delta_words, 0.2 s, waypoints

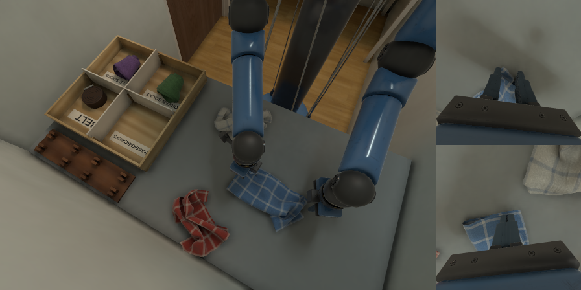R 57 701 202, 3 100 7, 58 -7 81, 2. L 259 685 85, 0 100 0, -10 0 -100, 30. Base. Camera 731, -4 93 37, 100 4 0

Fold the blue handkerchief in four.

R right 0 close 2 L left 1 down 1 near 1 cw 7 close 3 B500500500
